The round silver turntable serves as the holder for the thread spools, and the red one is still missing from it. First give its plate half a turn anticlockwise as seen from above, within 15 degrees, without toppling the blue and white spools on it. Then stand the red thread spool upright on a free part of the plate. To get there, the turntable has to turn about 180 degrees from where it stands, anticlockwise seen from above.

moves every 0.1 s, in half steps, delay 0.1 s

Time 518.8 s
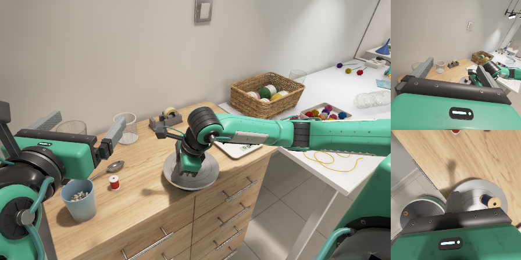C536 R487636371465594506485488598000e586615403 L450564339510507599599498490110e470640244

R513486494
R506468498499500498500e489492499
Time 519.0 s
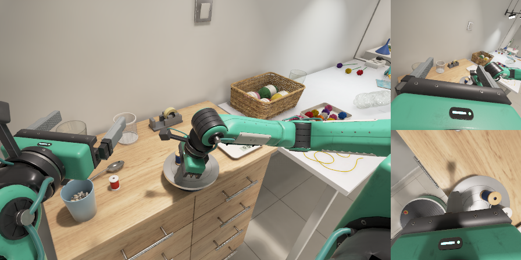C536 R488636371465594506484488598000e587616404 L450564338510507599599498490110e470640244

R502468499
hold
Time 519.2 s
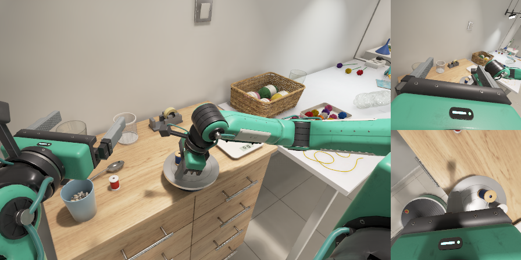C536 R489632370466594506484488598000e586615404 L450564339510507599599498490110e470640244

hold
hold
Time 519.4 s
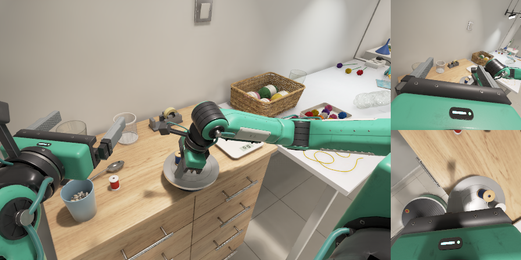C536 R489632370466594506484488598000e586614404 L450564338510507599599498490110e470640244

R490484501498500501540
R471470503496500501540
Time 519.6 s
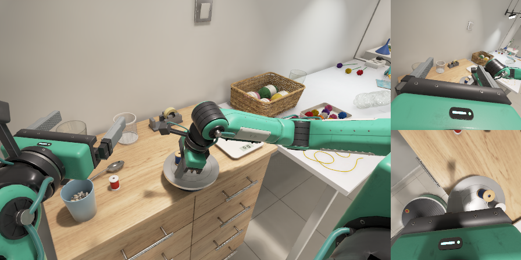C536 R489632370466594506484488598000e586614404 L450564339510507599599498490110e470640244

R446468502494500502540
R426476504493502504539
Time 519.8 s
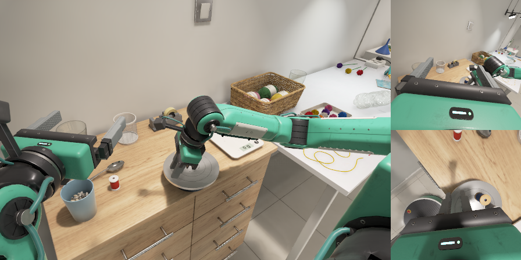C536 R486629371466594505484489598023e583612403 L450564339510507599599498490110e470640244

R414486506495502504500
R412492507495500504500
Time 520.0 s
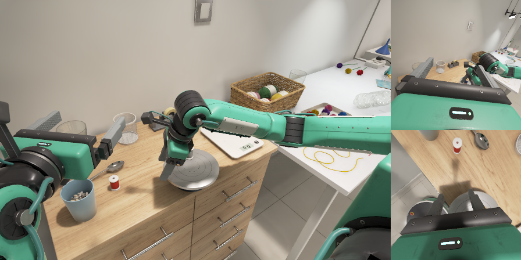C536 R478626371465594502485492598061e577609401 L450564338510507599599498490110e470640244

R412500507493500504500
R412504507493502504500
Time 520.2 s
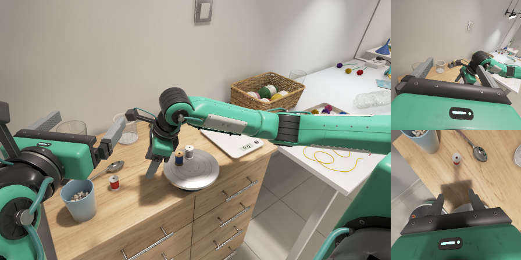C536 R468626372465594500485494599062e571606398 L450564339510507599599498490110e470640244

R420510504495502504500
R432514502495500506500e457486457
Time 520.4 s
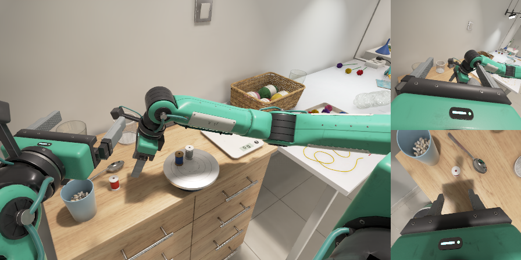C536 R458626373464593498485497599062e565602394 L450564339510507599599498490110e470640244

R450518501495500506500
R469518501497502503500
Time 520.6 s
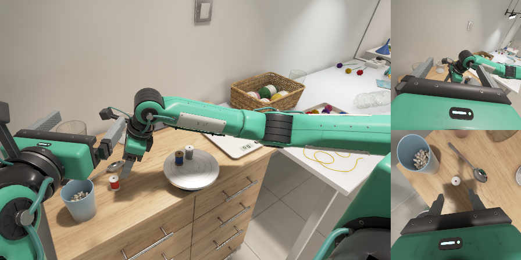C536 R450628373463593496485499599062e560600389 L450564338510507599599498490110e470640244

R485510500499502503500
hold
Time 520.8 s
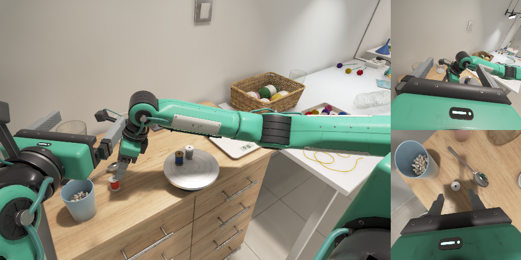C536 R446630374462592495486500599062e558600387 L450564338510507599599498490110e470640244

hold
hold
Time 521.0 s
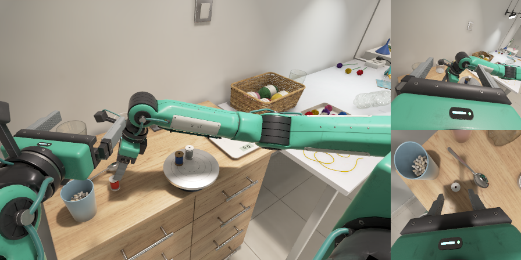C536 R445631373462592495486500599062e557600386 L450564339510507599599498490110e470640244

R493524498
R482550497
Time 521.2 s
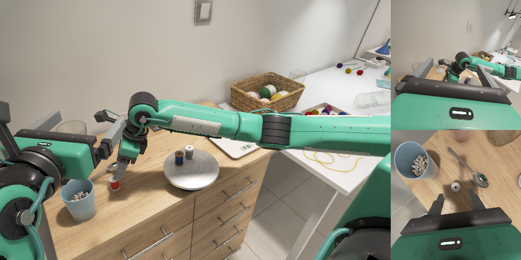C536 R445631374461592495486500599062e557600386 L450564339510507599599498490110e470640244

R478558496
R480552498
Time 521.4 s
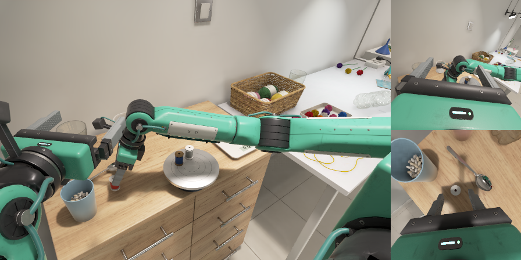C536 R443636373461592495486500599062e556601384 L450564339510507599599498490110e470640244

R486538496
R491528499
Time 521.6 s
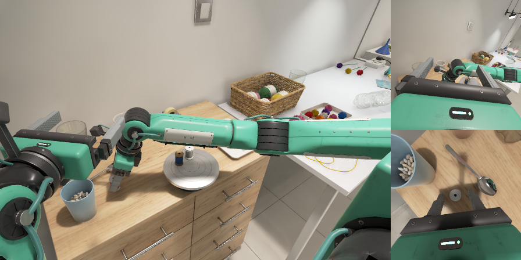C536 R440644373462592495486500599062e555602381 L450564338510507599599498490110e470640244

R496512499
hold
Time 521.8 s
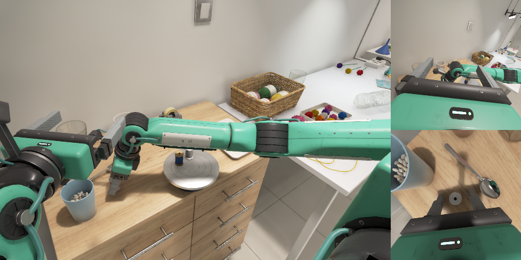C536 R439646373461592495486500599062e554602379 L450564339510507599599498490110e470640244

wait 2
R504498499
R504498499500500500460
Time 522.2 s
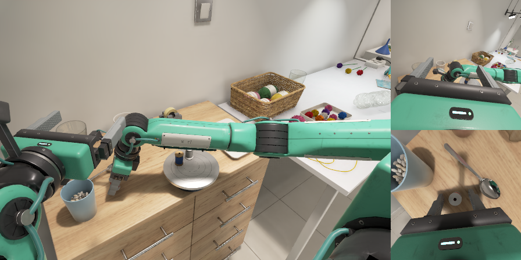C536 R439646373461592495486500599062e554602379 L450564339510507599599498490110e470640244

R504498499500500500460
R502498499500500500460
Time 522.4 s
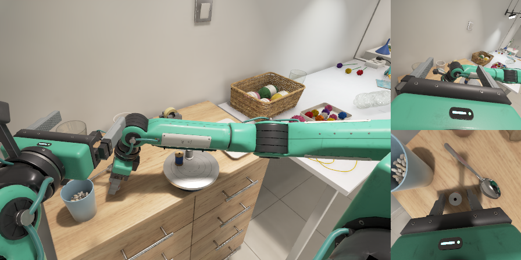C536 R439646373461592495486500599043e554602379 L450564339510507599599498490110e470640244

R502498499500500500467
hold
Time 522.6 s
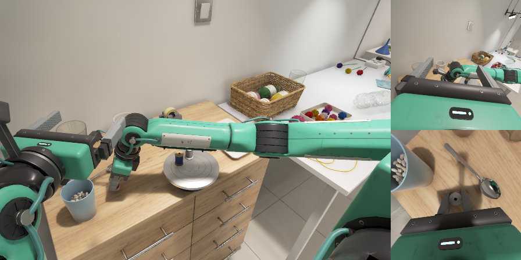C536 R439646373462592495486500599027e554602379 L450564339510507599599498490110e470640244

hold
R506484500
R513460500501502502500
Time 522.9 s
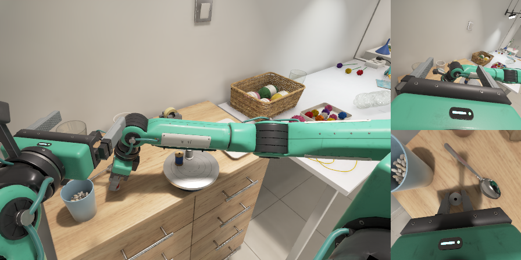C536 R439646373462592495486500599027e553602379 L450564338510507599599498490110e470640244

R530438503
R552426505500504500500e530504541
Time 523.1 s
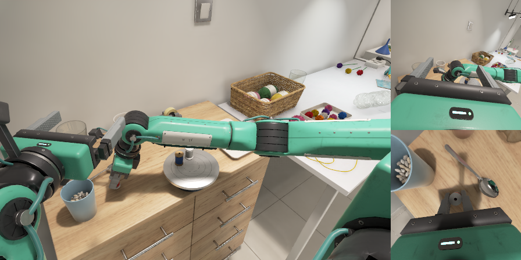C536 R440643373461592495487500599027e554601381 L450564339510507599599498490110e470640244

R573424506e541512550
R588434506499504498500e550516553
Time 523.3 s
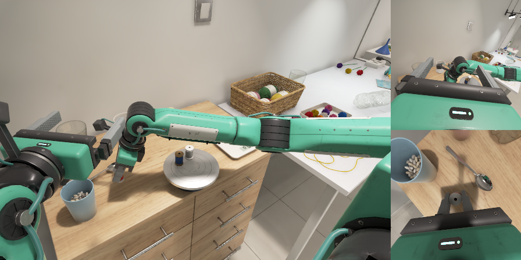C536 R445635373460592496488499599027e558602386 L450564339510507599599498490110e470640244

R597444508499506498500
R604452510
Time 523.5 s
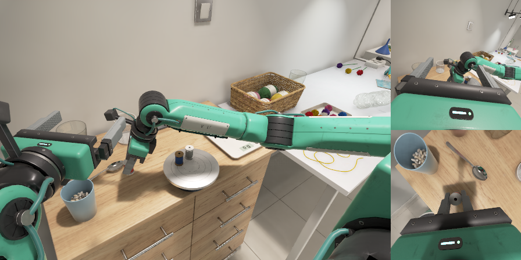C536 R451629374460592496489499599027e564604392 L450564339510507599599498490110e470640244

R607464508499504498500
R611472507497504499500
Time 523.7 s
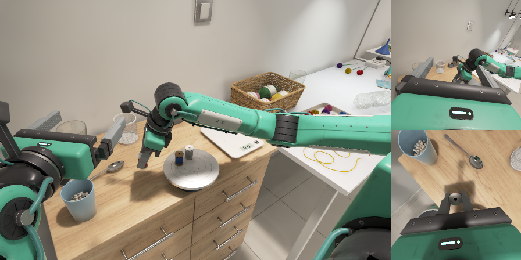C536 R464623375460592497492499600027e570606398 L450564338510507599599498490110e470640244

R614482509497504499500e572532536
R612496509499504498500e576536529
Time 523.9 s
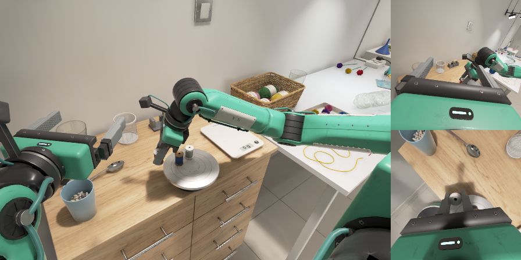C536 R473620375460592498493499600027e578608403 L450564339510507599599498490110e470640244

R601514508499504498500
R583530505499504498500
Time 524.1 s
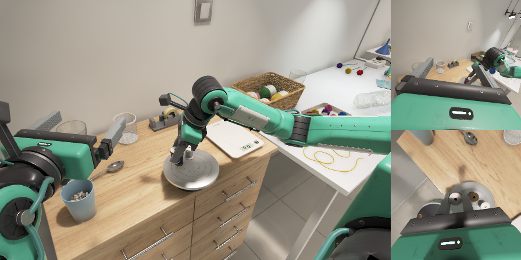C536 R488619377460592498495500600027e587612406 L450564339510507599599498490110e470640244

R558540503499504498500
R532542501
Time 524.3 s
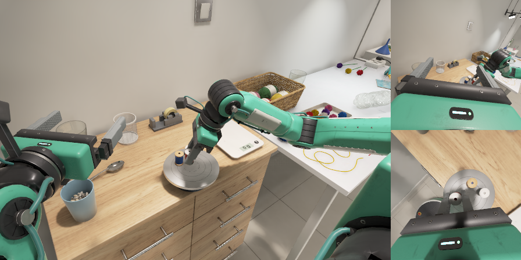C536 R497622377460592499497500600027e594616408 L450564339510507599599498490110e470640244

R513530500500502500500
hold
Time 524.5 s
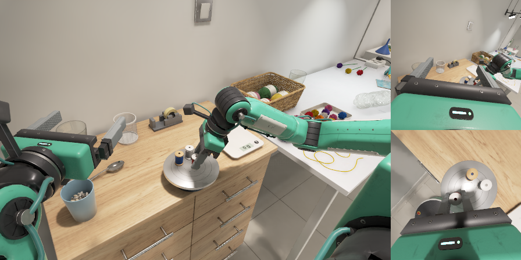C536 R500626377461592499498500600027e599618408 L450564339510507599599498490110e470640244

hold
hold
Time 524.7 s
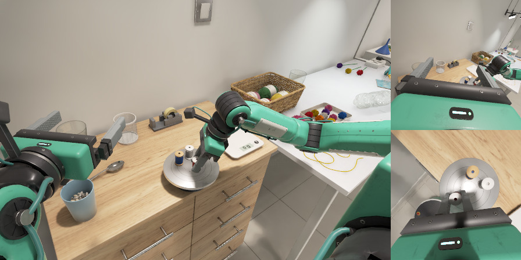C536 R501628377461592499498500600027e600619408 L450564339510507599599498490110e470640244

R502512499
R502526499
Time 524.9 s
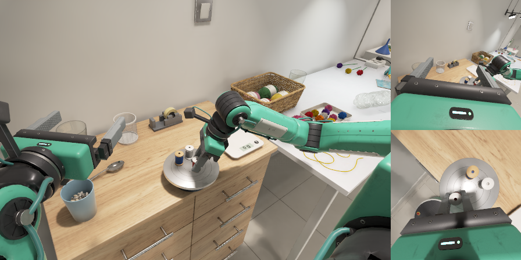C536 R501628377461592499498500600027e600619408 L450564339510507599599498490110e470640244

R504526499
R504516499
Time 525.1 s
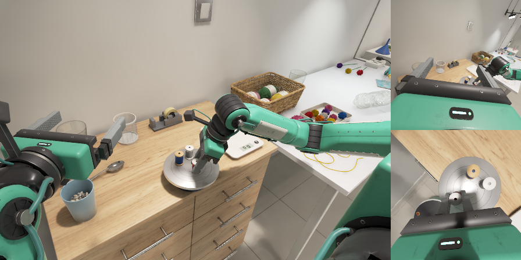C536 R501631377461592499498500600027e601620407 L450564339510507599599498490110e470640244

R502508499
hold
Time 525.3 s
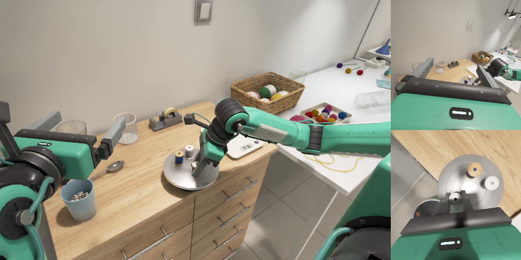C536 R501633377461592499498500600027e602621407 L450564339510507599599498490110e470640244

hold
hold
R502500499500500500525
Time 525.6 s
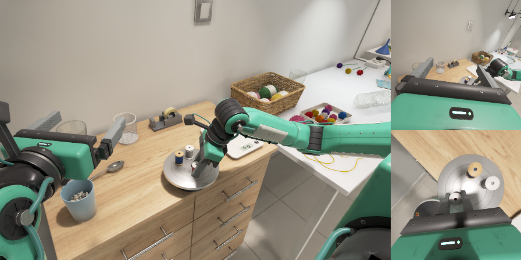C536 R501633377461592499498500600027e602621407 L450564338510507599599498490110e470640244

hold
hold
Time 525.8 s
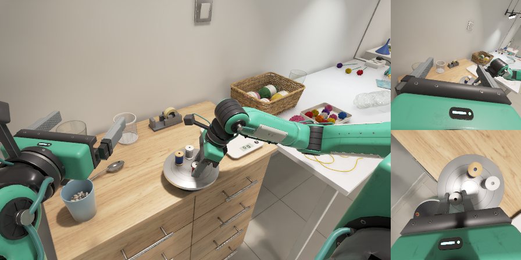C536 R501633377461592499498500600029e602621407 L450564338510507599599498490110e470640244

hold
R506484500
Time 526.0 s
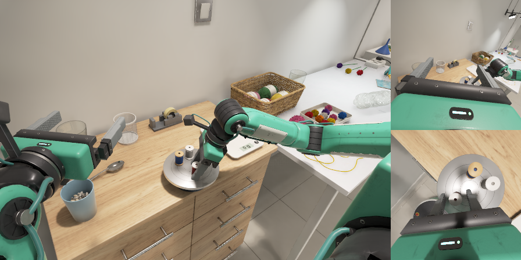C536 R501634377461592499498500600052e602621407 L450564339510507599599498490110e470640244

R509462501
R515436502
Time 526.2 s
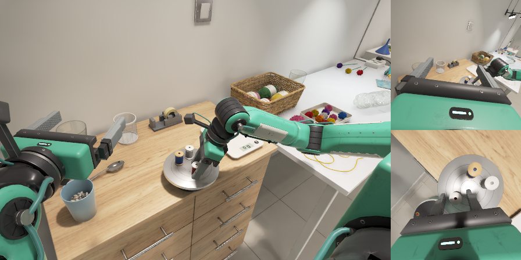C536 R501633377461592499498500600052e601621407 L450564339510507599599498490110e470640244

R523418499e487456525
R529410499e492434540
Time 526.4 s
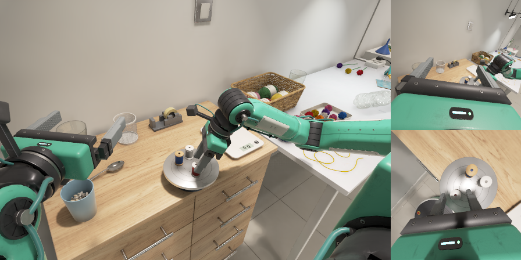C536 R502626378461592499498500600052e600618409 L450564339510507599599498490110e470640244

R534414502e501418550
R534426502e510424545
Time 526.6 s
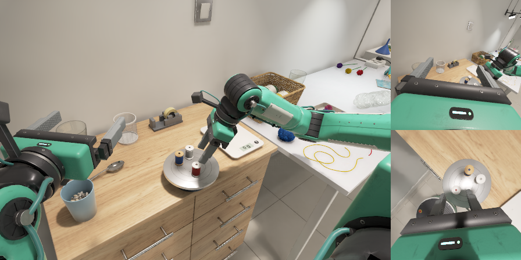C536 R506614377460592500498500600052e599612413 L450564338510507599599498490110e470640244

R532438501e511430536
R523460499e510452524
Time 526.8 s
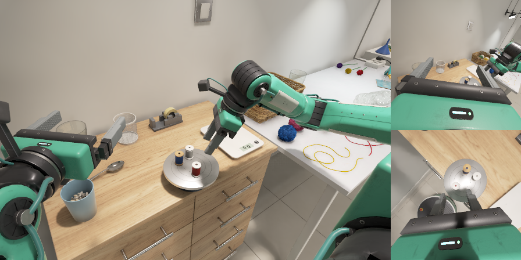C536 R508608378460592500498500600052e601603418 L450564339510507599599498490110e470640244

Re505478511
R504496499
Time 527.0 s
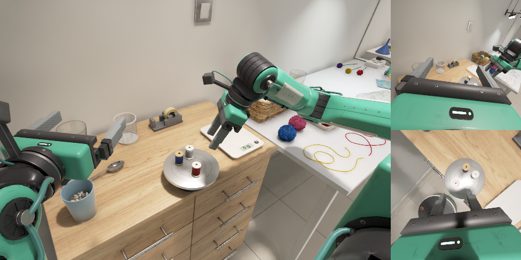C536 R511603378460592500498500600052e602597421 L450564338510507599599498490110e470640244

hold
hold
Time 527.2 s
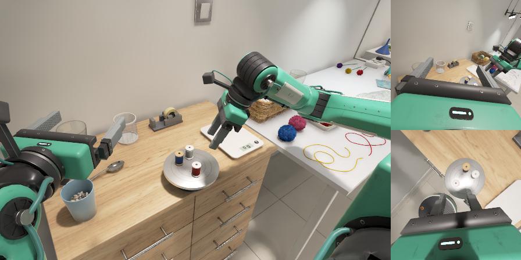C536 R511603378461592499498500600052e602596421 L450564339510507599599498490110e470640244

hold
hold
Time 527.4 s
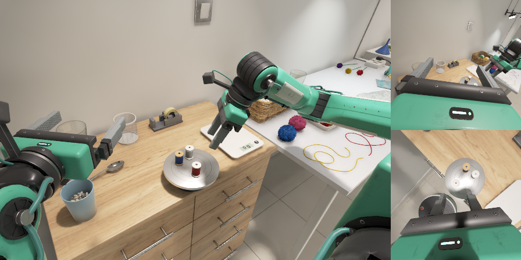C536 R511603378461592499498500600052e602596421 L450564339510507599599498490110e470640244

hold
hold
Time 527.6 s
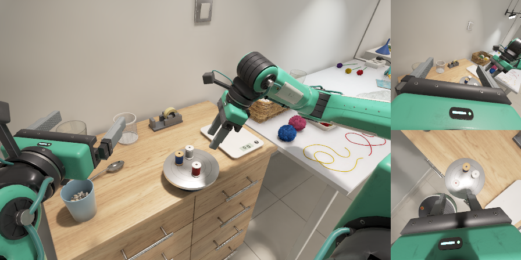C536 R511603378461592499498500600052e602596421 L450564339510507599599498490110e470640244

hold
hold
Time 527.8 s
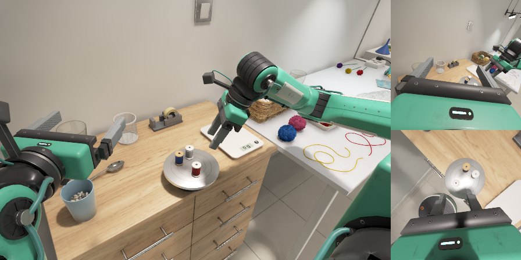C536 R511603378461592499498500600052e602596421 L450564339510507599599498490110e470640244

done
